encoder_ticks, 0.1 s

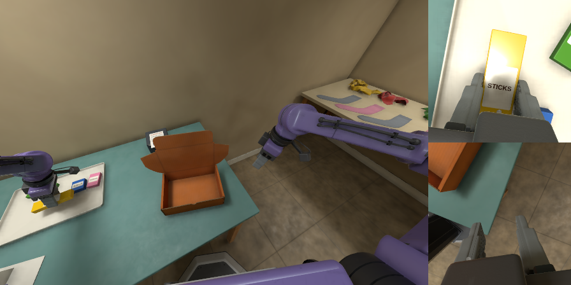R joints 137 67 51 123 -41 -86 24, 426 -216 202, 6 25 -97, 76 -64 -11, 40. L joints 139 39 -17 86 -36 -55 124, 437 607 63, -13 32 -94, 92 38 0, 39. Torso joints 681. Base. Camera 130 -9 638, 68 -8 -72, -12 -99 0
3611,2811,2623,3453,1576,1073,2319,40,3626,2488,1859,3028,1642,1426,3461,39,681,0,0,2048

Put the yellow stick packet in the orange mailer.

3611,2811,2623,3453,1576,1074,2319,40,3651,2480,1856,3067,1625,1435,3451,36,682,0,0,2048
